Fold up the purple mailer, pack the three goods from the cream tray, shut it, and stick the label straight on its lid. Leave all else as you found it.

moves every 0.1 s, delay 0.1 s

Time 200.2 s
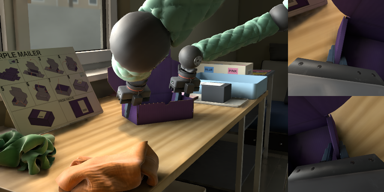C511 R537581587486596524591503541019e652490630 L487583566481588544591500541009e501507419

R505502502501500497491
R503502501501500498492
R503502501501500498493
R501502500500500499495
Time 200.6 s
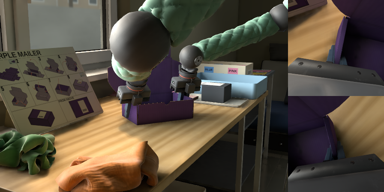C511 R538581588488596525591501541009e652490630 L487583566481588544591499541009e501507419

R501501500500500500500
hold
R501502500501500500508
R501503500504500502500
R501505500509500504500
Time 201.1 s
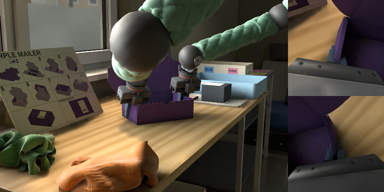C511 R538581588489596525591500541009e651490630 L487583566481588544591499541009e501507419

R501506499511500505500e492503494
R502507498511501505508e491503494
R502508498509500504500
R501508499507500504500
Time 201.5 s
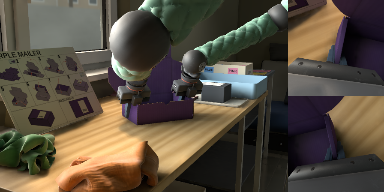C511 R538583588483591538592500540009e650490629 L487583566481588544592499540009e501507418

R501509499506500503500
R502509499506500503500
hold
hold
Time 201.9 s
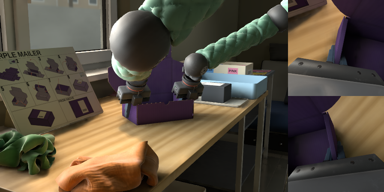C511 R538583588481588543592500540010e649491628 L487583566481587545591499540009e501507418

hold
R501504499502500501524 L501499501501499500525
R500500499500500501500 L500499500501500500500
R500499500
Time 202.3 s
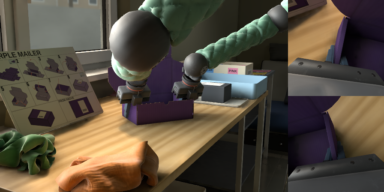C511 R538583588482589542592500540020e649491628 L487583566481588544591499540023e501507419

R501496501501500501504 L501497498500499500500
R502484499498500499500e497492503 L503483496497500498500
R503467496494500497500e499484509 L504465494492500497500
R504452494491500496500e501479512 L504449492488500496500
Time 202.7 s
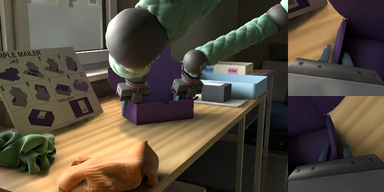C511 R538579588482590539592501540035e649490629 L487579565483589541591499541034e499506418

R508445494488500494508e505478514 L504441491486502494500
R519451501486499494500e517480518 L497444488486512495500
R532464511485499493511e531485521 L488453486488523496500
R543482521487500494500e543492521 L481466487491530497500
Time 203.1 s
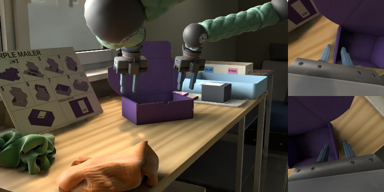C511 R543559587490597522591500541052e654481636 L486557561492596525595500530034e489493422

R550494527488500494511e551496519 L477474488493534498500
R552502531489500495500e553498516 L477479488495535498500
R546502535490499495500e548495513 L477480488495534498500
R526502543493495496500e530493509 L478482488495532498500
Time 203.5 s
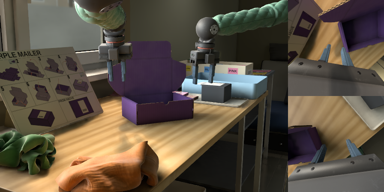C511 R563557599497600505591500541065e676477645 L476547556505599516598498482034e481478421

R504500552496492498500e509489506 L479483489496530498500
R488499555498490499500e495488504 L484487492497524499500
R482498556500489500503e487489502 L489491494498517499500
R479498556500489500500e482491500 L495494496499509500500
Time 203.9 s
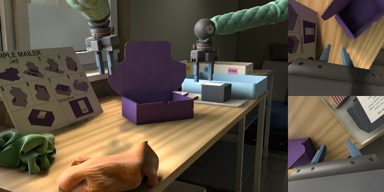C511 R564558621500600499585500552065e684473649 L468541552512599507584494445034e478472423

R477497553501489501500e477494498 L499496499500503500500
R471495550502488502500e471494496 L502497499
R465495545503488503500e464494494
R459494540504488504500e459496491
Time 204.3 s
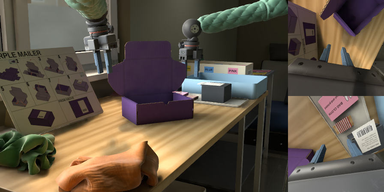C511 R552557644499600500575501566068e677468649 L467540552513599506580493441034e478471423

R456494539505488505500e457498488
R454493539505488506500e455498486
R455493539504488505500
R457495537504488505500
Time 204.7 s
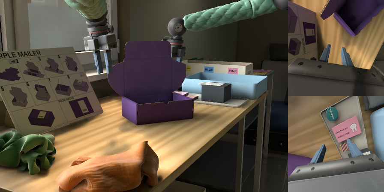C511 R533555661492600505563501578068e662466646 L467540552513599506581493441034e478471423

R457499536505488505500
R470515526504491504500
R482530515503495503500e458519472
R494535506
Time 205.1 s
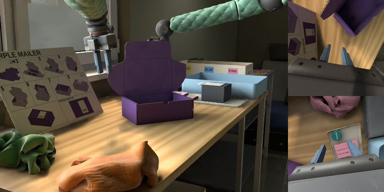C511 R518559674486599507550501586068e646467638 L467540552513599506581493441034e478471423

R499525501
R502514498
hold
hold
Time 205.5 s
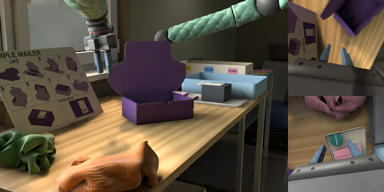C511 R516569675485599508550501587068e641473633 L467540552513599506581493441034e478471423

hold
R501518500500499500495
R501536500500499500493
R501540498
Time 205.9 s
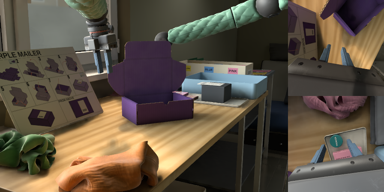C511 R516574675485599508549501587068e639474632 L467540552513599506581493441034e478471423

R501529499
R503516498
R503504499501500500481
hold
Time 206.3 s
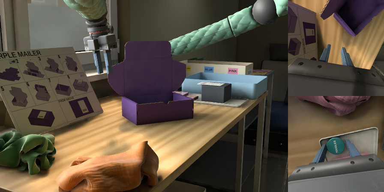C511 R516585675485599508549500587053e634482625 L467541552513599506581493441034e478471423

hold
hold
R501495498
R502483499e491492498
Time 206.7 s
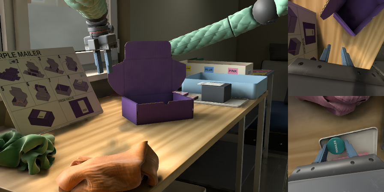C511 R516585675485599508549500587051e634482624 L467540552513599506581493441034e478471423

R502467500
R502450501
R504442497499501500500
R514444489498504499500e516477519
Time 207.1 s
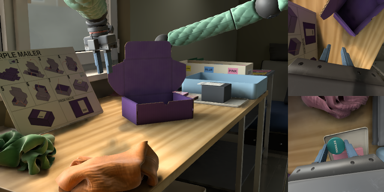C511 R516571675485598509549500587051e639475631 L467540552513599506581493441034e478471423

R526454478497506498500e525478522
R537474469497509497500
R544490463496511496500
R547501460495512495500e530507509
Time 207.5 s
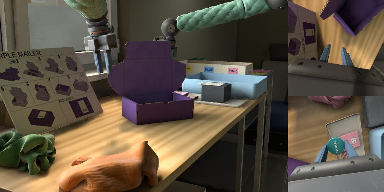C511 R528555665489599508558500581051e654466643 L467540552513599507581493441034e478471423

R548502459495513495500e529506508
R547503458496513495500e528507506
R547503457496512495500e527508505
R544502454496512496500e525509503
